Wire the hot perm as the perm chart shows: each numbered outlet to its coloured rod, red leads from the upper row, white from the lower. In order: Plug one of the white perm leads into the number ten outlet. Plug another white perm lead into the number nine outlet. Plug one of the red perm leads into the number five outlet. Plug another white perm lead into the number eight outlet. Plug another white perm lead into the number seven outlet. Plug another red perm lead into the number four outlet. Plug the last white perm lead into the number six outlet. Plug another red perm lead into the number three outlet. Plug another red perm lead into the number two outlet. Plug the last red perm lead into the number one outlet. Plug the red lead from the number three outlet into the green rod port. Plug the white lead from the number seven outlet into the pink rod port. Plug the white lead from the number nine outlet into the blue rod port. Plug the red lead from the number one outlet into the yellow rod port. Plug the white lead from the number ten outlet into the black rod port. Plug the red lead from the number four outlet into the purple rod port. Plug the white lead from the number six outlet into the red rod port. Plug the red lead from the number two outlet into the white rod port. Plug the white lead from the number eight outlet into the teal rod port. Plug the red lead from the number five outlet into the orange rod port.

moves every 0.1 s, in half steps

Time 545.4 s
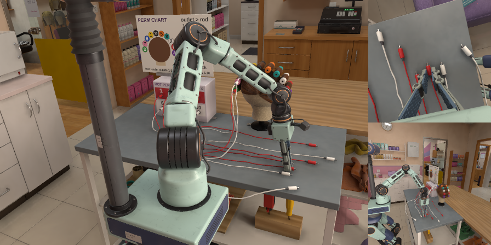C526 R585669502515599493456500410012e503551502

hold
hold
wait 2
R499474504500494500500
R496446507500486500500
R492432516500476500500
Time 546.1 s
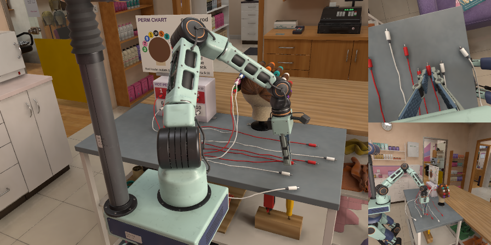C526 R585662503516599494463500407012e501547499

R488430524498468499500
R481432532498464499500
R480434538500464500500e469466467
R476440543500464500500e473472470
R473444547500464500500e477474471
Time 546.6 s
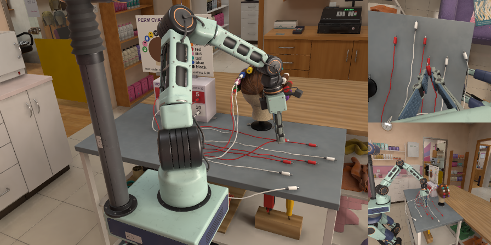C526 R579644513518598499496500400012e493536490

R471446548499464502500e480476474
R470450552499464502500
R469452554500464500500
R467454555500464500500
R467456555499464502500
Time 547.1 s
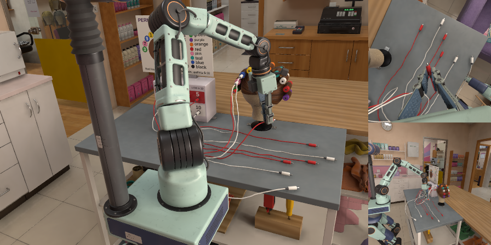C526 R571632526517598504527499404012e488531483

R466458557501462502500
R468460558502464501500
R466458559500464500500
R464460559500464500500
R466462557501464502500
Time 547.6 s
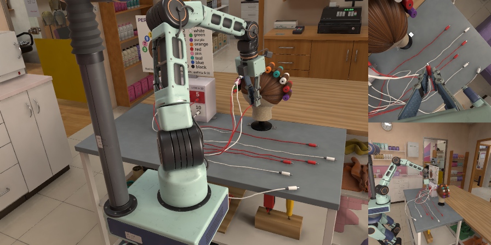C526 R562620542514599510559499419012e487529480

R467462555501464502500
R466462557500464500500e500506508
R464462557500464500500e501508513
R465464555499466502500e505508512
R473464547501470502500e508508510
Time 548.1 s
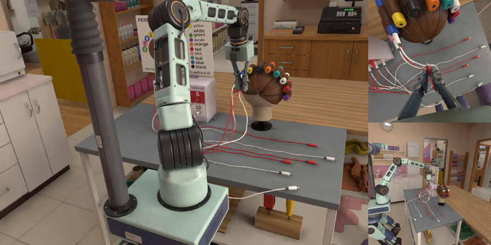C526 R551608558509599514584500446012e489530482

R480466536502476501500
R486470523502484501500
R490476514500492500500
R498486508
hold
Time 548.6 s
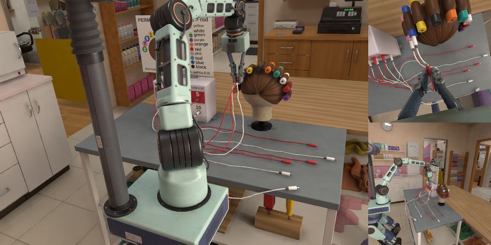C526 R549602563508599515589500455012e490531484

hold
hold
hold
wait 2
R519496522
R538490545
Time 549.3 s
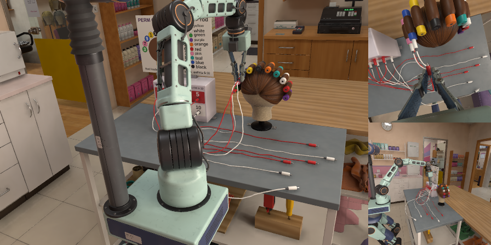C526 R550601565508599515589499455012e491533485

R544492559
R540494558502500501500
R528498549
R521500539
R513500528502500501500
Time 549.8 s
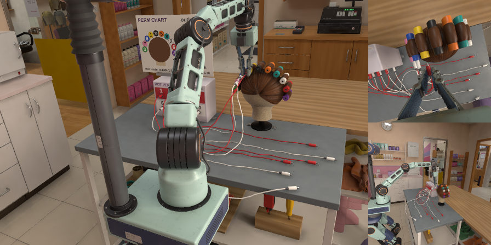C526 R560600580508599515589499455012e505546498

R511500520
R509500515
R509500515
R507500514502500501500
R510500517504500499500
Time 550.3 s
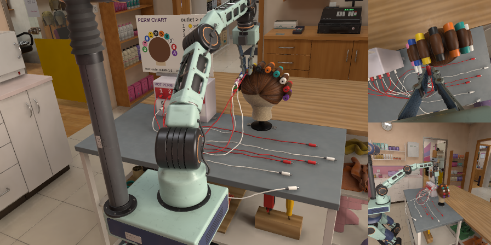C526 R561600583507599515589500455012e511552501

R509500519
R511500521
R511502520505500497500
hold
hold
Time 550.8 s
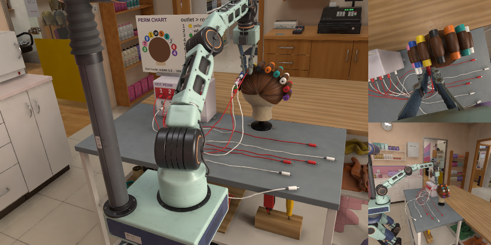C526 R562600584507599515589500455012e513555502

hold
hold
hold
hold
hold
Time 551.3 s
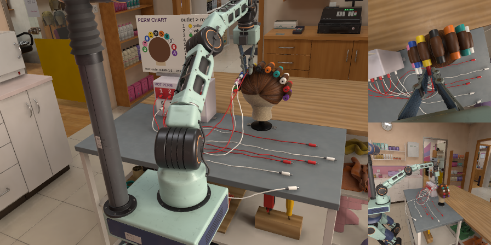C526 R562600584507599515589500455012e513555502

R504500507502500499500
R501500502500500500510
hold
hold
hold
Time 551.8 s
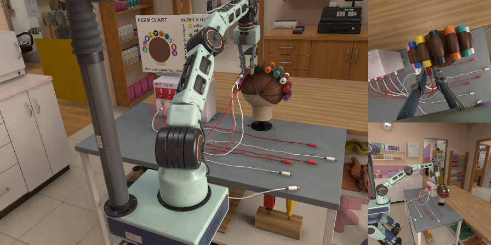C526 R562600584507599515589500455022e513555502

hold
hold
R496474491
R492450475500504500500
R493448447500512500500
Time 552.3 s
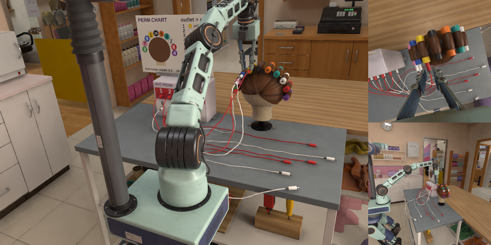C526 R561593581508599515588500453022e512552500

R496468422498520499500
R500494407498524501500e431424447
R508520401498526501500e438438444
R513538404498524501500e454450447
R514546407496524501500
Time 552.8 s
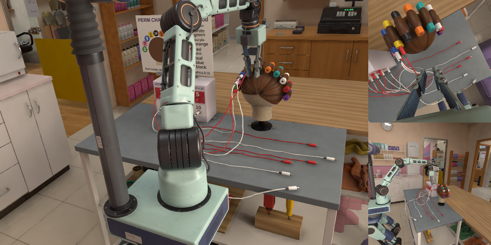C526 R563597555509599513576502434022e496533485

R514548407496526501500
R516550409498526501500
R515552411498524501500
R515554413496524501500
R517554413496526501500
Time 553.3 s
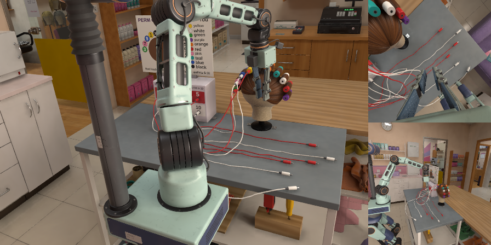C526 R567611530510599509558502418022e492525473

R516554415498526501500e495488480
R517558413498524501500e498492485
R516558415498524501500e503494488
R518558418498524501500e506496493
R518560416498524501500e511500499
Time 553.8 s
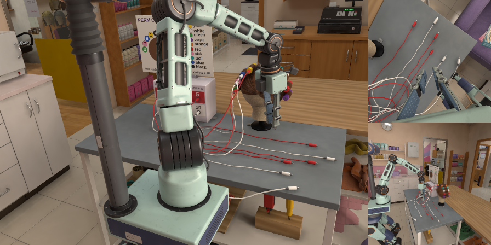C526 R571626509510599506539502408022e493522469

R518560418498526501500e514502504
R518562418498526501500e518506509
R517564420498524501500e523508514
R517568420498524501500e530512518
R517568422500524500500e538516522
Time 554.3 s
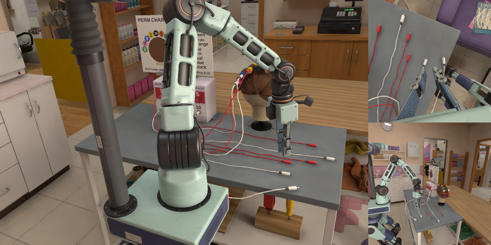C526 R576646485509600502514501401022e499524472

R515568427500524500500e541518523
R511562441498520501500e544520520
R508554455498516501500e541520517
R505542472
R502528486500502500500
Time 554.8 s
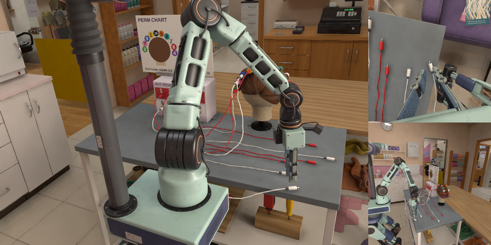C526 R579660472508600500500500400022e510529477

R502514494
hold
R499500502
hold
hold
hold
